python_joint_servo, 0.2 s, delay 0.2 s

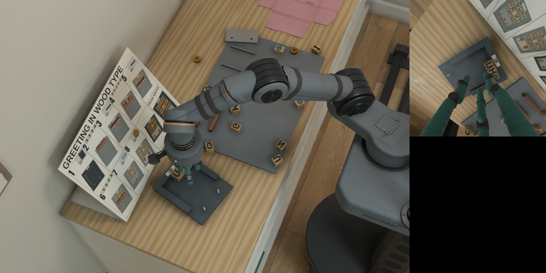R joints 20 -59 48 71 -20 72 110, 562 240 90, 0 1 -100, 100 -1 0, 41. Torso joints 723. Base. Camera 142 825 1644, 24 -40 -88, -91 -41 -6
arm.servo_j([0.347, -1.033, 0.840, 1.231, -0.342, 1.255, 1.917])
arm.gripper.move(0.041)
torso.move(0.723)
base.move(0.000, 0.000, 0.000)

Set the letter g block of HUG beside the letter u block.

arm.servo_j([0.437, -1.061, 0.774, 1.360, -0.322, 1.185, 1.070])
arm.gripper.move(0.044)
